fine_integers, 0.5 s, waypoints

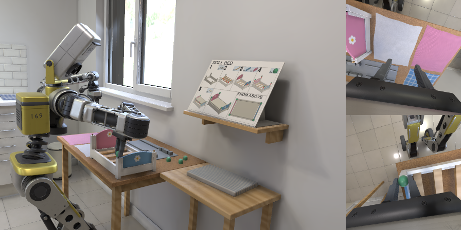R 253 -213 127, -17 0 -99, -1 100 0, 24. L 348 320 242, 9 0 -100, -1 100 0, 60. Base. Camera -316 -1362 547, 60 78 -18, 80 -60 6
25281,-21344,12686,167,-29683,20,2438,34773,32005,24164,-172,30537,-15,6032,0,0,0

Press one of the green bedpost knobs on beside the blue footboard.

25276,-21348,12247,159,-29687,-3,0,34780,32008,24155,-173,30538,-15,6032,17,1,0
